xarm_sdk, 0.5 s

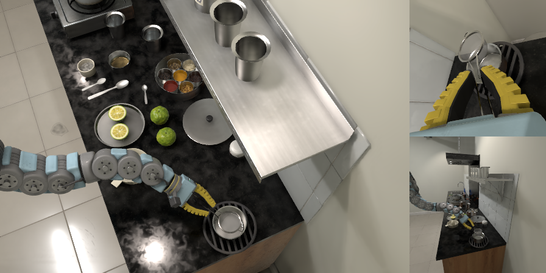R 703 -338 123, 57 -65 -50, -82 -37 -45, 11. Base. Camera 519 -702 1376, 19 43 -88, 91 -42 0
arm.set_servo_cartesian([702.7, -337.6, 123.1, -138.2, -48.1, -99.3])
arm.set_gripper_position(98)
base.move(0.0, 0.0, 0.0)

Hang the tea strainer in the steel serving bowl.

arm.set_servo_cartesian([715.8, -335.7, 90.1, -137.9, -47.6, -97.4])
arm.set_gripper_position(31)
base.move(0.0, 0.1, 0.0)
